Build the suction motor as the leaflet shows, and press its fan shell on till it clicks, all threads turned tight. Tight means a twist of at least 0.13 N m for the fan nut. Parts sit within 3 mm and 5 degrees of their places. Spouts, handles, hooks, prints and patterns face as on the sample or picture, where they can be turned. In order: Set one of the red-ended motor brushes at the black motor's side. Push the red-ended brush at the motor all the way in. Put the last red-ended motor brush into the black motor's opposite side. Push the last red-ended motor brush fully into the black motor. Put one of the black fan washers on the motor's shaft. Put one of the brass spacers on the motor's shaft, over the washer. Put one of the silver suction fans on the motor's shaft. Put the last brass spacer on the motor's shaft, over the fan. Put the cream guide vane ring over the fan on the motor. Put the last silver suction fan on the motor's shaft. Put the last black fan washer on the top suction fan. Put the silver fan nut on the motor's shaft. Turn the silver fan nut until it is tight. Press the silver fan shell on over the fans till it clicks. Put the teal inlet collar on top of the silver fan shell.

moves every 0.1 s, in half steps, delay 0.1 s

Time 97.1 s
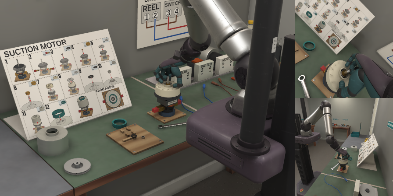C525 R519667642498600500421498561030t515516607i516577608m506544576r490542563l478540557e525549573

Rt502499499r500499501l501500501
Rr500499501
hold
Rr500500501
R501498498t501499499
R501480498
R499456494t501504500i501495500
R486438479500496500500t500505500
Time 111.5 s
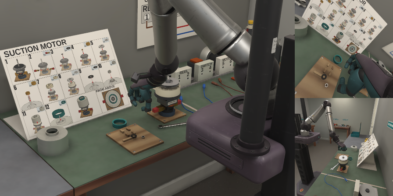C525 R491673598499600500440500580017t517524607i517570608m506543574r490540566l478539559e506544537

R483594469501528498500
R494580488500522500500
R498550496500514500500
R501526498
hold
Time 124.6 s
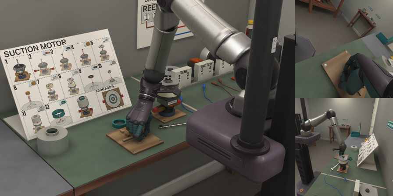C525 R495697593500600500456500410005t517533607i518561608m506543574r490540566l478539560e517568580

Rt500502500i500495500
Rt500499500i500499500
Rt501500499i501498499m500500499r500500499l501500499
Rt501502498i501497498m500500497r500500497l501500497
hold
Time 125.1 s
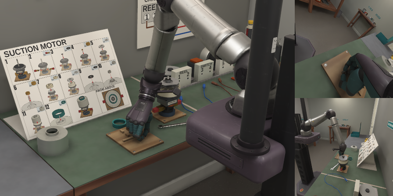C525 R495697593500600500456500410002t517534607i518558608m506543574r490540566l478539560e517568580

Rt500504498i500497499m500500497r500500497l501500497
Rt500503499m500500497r500500497l500500497
Rm500500497r500500497
Ri500496499m500500497r500500497l500500498
Rm500500497r500501498l500501498
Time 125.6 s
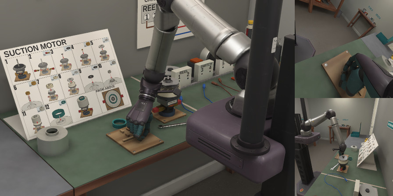C525 R496697593500600500456500410001t518534606i519558607m506543569r490540561l479539555e517568580

R501496498
R501480498t500504499m500501498r500501499
R503458500
R502424501m500501499r499501499l500501499e516442477
R505398504e523426467
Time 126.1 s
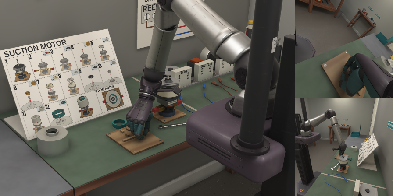C525 R495695593500600500456500410001t518534606i518557608m506544565r491541559l479540553e517566579

R507380513e530418462
R514374524e532422462
R524376541e535434469
R530384559e535450482
R540402579e536470500
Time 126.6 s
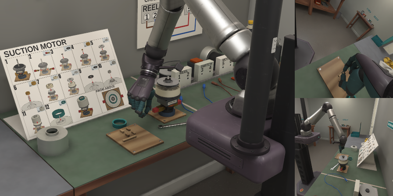C525 R496675595500600500456500410002t518534606i518557608m506545565r490541558l478541552e523551572

R547420595
R555442609501500498500
R557460616
R559474620
R560480621
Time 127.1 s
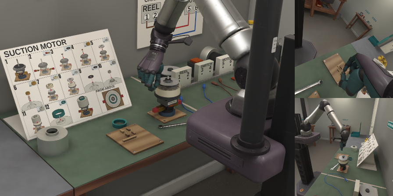C525 R504658612500600500456500410002t518534606i518557608m506545565r490541558l478541552e529549576

R558484617
R556488610
R545496586
R532506560
R518508532
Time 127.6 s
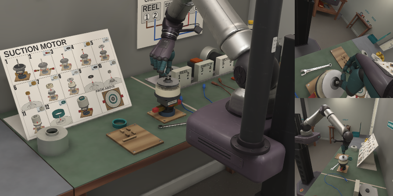C525 R516654637500600500456501410002t518534606i518557608m506545565r490541558l478541552e534560587

hold
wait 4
R500500497
hold
hold
R498506496497500500500
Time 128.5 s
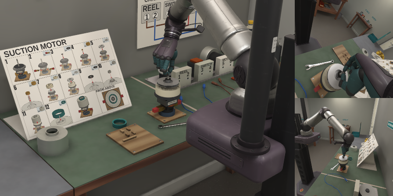C525 R518656641500600501456501410002t518534606i518557608m506545565r490541558l478541552e536564590

R495512496494500498500
R497516498
R498516499
hold
hold
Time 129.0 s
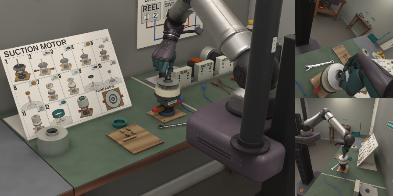C525 R518658641501600498456499410002t517534606i518557608m506545565r490541558l478541552e535567591

hold
Ri501495497r500501499
hold
hold
R501500498t500501500i501498499
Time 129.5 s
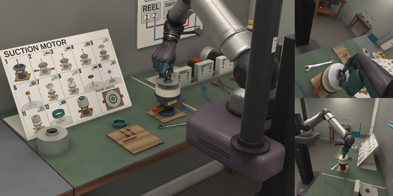C525 R518659641501600498456499410001t518535606i518557608m506545565r490542557l478541552e535567591

Rt499500500i500500501r500499500
Rt500498500i500502500
Rt500496500i499505500
Rt500493500i499508499m500499502r500500502l500500502
Rt500494501m500499505
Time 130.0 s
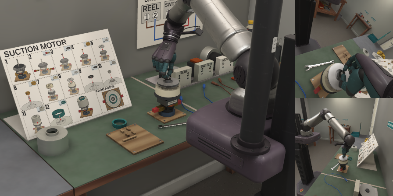C525 R518659641501600498456499410003t517534606i519558608m506545565r490541557l478541552e535567591

Rt500498500m500499507r500499506l501497503
Rm500500506l501498503
Rt500501500m500500504r500500504l500499502
Rr500500502l500500502
Rr500500502
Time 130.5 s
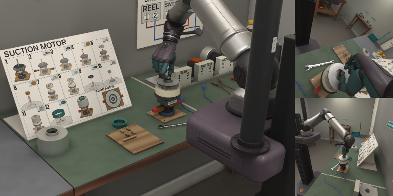C525 R518659641501600498456499410011t517529606i518565607m506543573r490540564l478539557e535567591

Rm500500501r500500502l501500502
hold
Rr500500501l500500502
Rl500500501
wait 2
R503502500502496501500t500501499i500499500
R506502499505492504500t500504498i500497499m500500498r500500498l501500498
R506504499505490504500t500501500i500499500m499500500r500500499l501500500
Rt500503499i500498499m500500499r500500498l500500499
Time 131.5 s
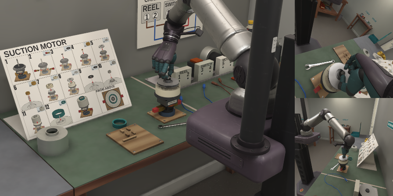C525 R518659641500600499458500409008t517531605i518564607m506543573r490540565l479539558e535567591

R501500498t500498501i500501501m500500501r500500501l500500501
R501498498500500500500t500501500i500498500r500500501
R501498498t500502499i500497499m500500497r500501498l500501498
Rr500500497l501500497
Rt500504501i500496501m500500501r500500501l500500501
hold
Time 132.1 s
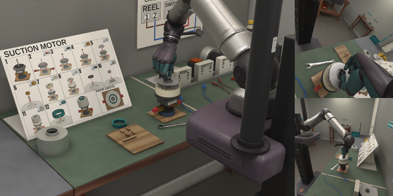C525 R518659641500600500460500408005t517532605i518562607m506543572r490541564l479539558e535567591

Ri500497501
Rt500497500i500495500
Rt500498500i500499500
Rt501501499i501498499m500501499r500500499l501500499
Rt501504499i501497498m500500497r500500497l501500497
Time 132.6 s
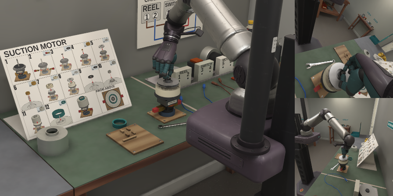C525 R518659641500600500460500409002t517533606i518558608m506543574r490541566l478539559e535567591

Ri501496498
Rt500503499m500500497r500500497l501500497
Rt500503499m500500497r500500497l500500498
Rm500500497l500500498
Rm500500497r500500497l500500498
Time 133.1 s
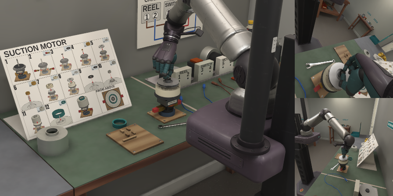C525 R518659641500600500460500409001t518535606i519558608m506543569r490540562l479539555e535567591

Rm500500497l500501498
hold
Rm500501498r500501498l500501499
hold
hold
Rr499501499l500501499
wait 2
Rt500502499i500499499m500500501r500499501l500499501
Rt500498500i500504500m500500502r501499503l500499502
Rt499497500i501505500m500500503l501499503
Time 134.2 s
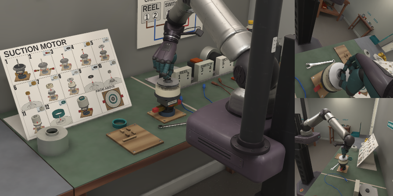C525 R518659641500600500460500409001t518535606i519558608m506544565r490542558l478541552e535567591

Rt496498500i504503500m500500503r500500503
Rt492500500i507499500m500500503l501500502
Rt491502500i509497500r500500502
Rt494503500i506496500m500500502l500500501
Rt498504500i501495500l500500501
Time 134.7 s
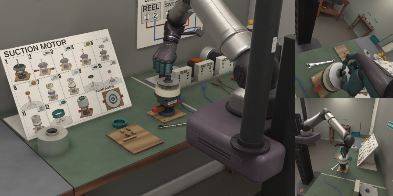C525 R518659641500600500460500409005t512533606i524561608m506544569r490541561l479540556e535567591

Rt503506499i497493498r500500501
Rt505507499i495493498m500500501l500500501
Rt505505499r500500501
hold
Rt506504498i497496498
